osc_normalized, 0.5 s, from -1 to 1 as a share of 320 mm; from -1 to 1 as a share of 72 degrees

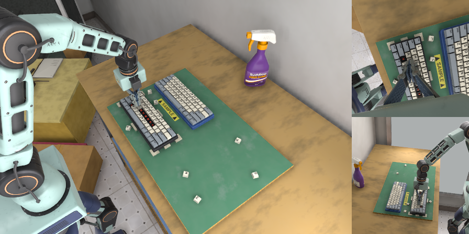R 440 178 1034, 0 13 -99, 100 -1 0, 0. Base. Camera 243 -511 1754, 30 56 -77, 83 -55 -8

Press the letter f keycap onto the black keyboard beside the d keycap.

[0.079, -0.238, 0.034, -0.088, 0.015, -0.238, 0.57, 0.000, 0.000, 0.000]
